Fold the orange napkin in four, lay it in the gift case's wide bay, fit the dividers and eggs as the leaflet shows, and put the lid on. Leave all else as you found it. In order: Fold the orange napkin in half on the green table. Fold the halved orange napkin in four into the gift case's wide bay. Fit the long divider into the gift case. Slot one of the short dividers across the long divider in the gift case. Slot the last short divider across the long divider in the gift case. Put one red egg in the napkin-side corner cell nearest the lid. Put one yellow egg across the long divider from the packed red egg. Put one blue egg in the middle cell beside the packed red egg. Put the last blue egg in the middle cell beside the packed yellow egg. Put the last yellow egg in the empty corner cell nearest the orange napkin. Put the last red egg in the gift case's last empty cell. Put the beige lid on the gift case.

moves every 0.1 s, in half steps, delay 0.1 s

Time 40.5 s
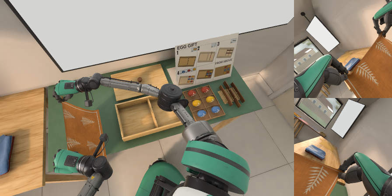C563 R396669333446584493417445490000t514536625i524547625m509550627r490543556l478542551e525648327 L415668268445583509582556486000t514462625i525452625m507450627r490457556l478458551e438612184

R459546489 L460548487499500494500
R459548489503502496500 L460550487
R459548489502502495500 L461548488500500496500
R462544490500500496500 L463546489500500496500
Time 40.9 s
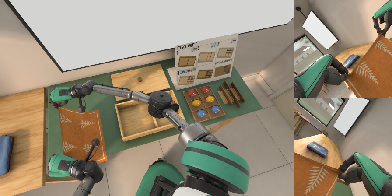C563 R387680331449586494415448490000t514536625i524547625m509550627r490543556l478542551e515652320 L407679266448585508584553486000t514462625i525452625m507450627r490457556l478458551e436618181

R469538491501500497500 L470540490498500496500
R482524496 L483524493499500498500
hold
L500498500
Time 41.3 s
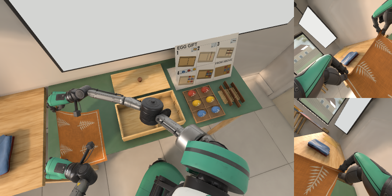C563 R382687329450587494414450489000t514536625i524547625m509550627r490543556l478542551e506653312 L401686264450586508585550486000t514462625i525452625m507450627r490457556l478458551e435622179

hold
hold
hold
hold
